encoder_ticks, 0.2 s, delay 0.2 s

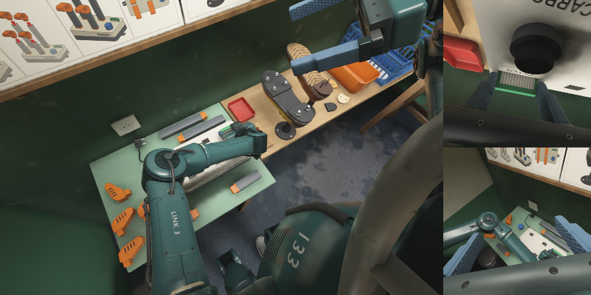R joints 92 43 -33 124 -83 84 32, 360 -76 593, 47 72 -51, 83 -56 -4, 110. L joints 75 -5 -116 78 -149 73 -69, 517 -70 86, 70 5 -71, -6 100 0, 59. Torso joints 485. Base. Camera 169 149 797, 37 -21 -90, -45 -89 2
3094,2542,1667,3463,1109,3000,2413,110,2899,1996,729,2936,358,2880,1263,59,485,0,0,2048

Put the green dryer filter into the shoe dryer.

3094,2542,1667,3462,1109,3000,2413,110,2898,1995,727,2936,357,2881,1265,78,485,0,0,2048
